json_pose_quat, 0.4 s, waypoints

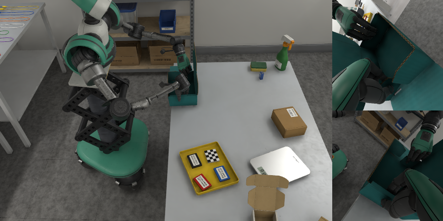R 482 -134 807, -1 -2 -100, -6 100 -2, 3, tips 16 38 123, 17 56 123, 4 57 124, -12 56 121, -27 58 109. L 521 88 788, 35 1 -94, -3 100 0, 0, tips 16 -43 123, 16 -54 126, 6 -45 62, -10 -43 56, -22 -42 51. Base. Camera 534 -1372 1917, -8 71 -70, 100 5 -6
{"right": {"position": [0.482, -0.134, 0.807], "rotation": [0.003, 0.032, -0.999, 0.010], "gripper": 0.003, "thumb": [0.016, 0.038, 0.123], "index": [0.017, 0.056, 0.123], "middle": [0.004, 0.057, 0.124], "ring": [-0.012, 0.056, 0.121], "little": [-0.027, 0.058, 0.109]}, "left": {"position": [0.521, 0.088, 0.788], "rotation": [0.176, -0.015, 0.984, 0.005], "gripper": 0.000, "thumb": [0.016, -0.043, 0.123], "index": [0.016, -0.054, 0.126], "middle": [0.006, -0.045, 0.062], "ring": [-0.010, -0.043, 0.056], "little": [-0.022, -0.042, 0.051]}, "base": [0.000, 0.000, 0.000]}

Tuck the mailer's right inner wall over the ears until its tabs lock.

{"right": {"position": [0.483, -0.131, 0.795], "rotation": [-0.001, 0.030, -0.996, 0.080], "gripper": 0.000, "thumb": [0.020, 0.070, 0.106], "index": [0.020, 0.040, 0.116], "middle": [0.005, 0.047, 0.119], "ring": [-0.012, 0.051, 0.119], "little": [-0.027, 0.057, 0.109]}, "left": {"position": [0.519, 0.088, 0.785], "rotation": [0.173, -0.013, 0.985, 0.005], "thumb": [0.018, -0.079, 0.102], "index": [0.025, -0.016, 0.102]}}
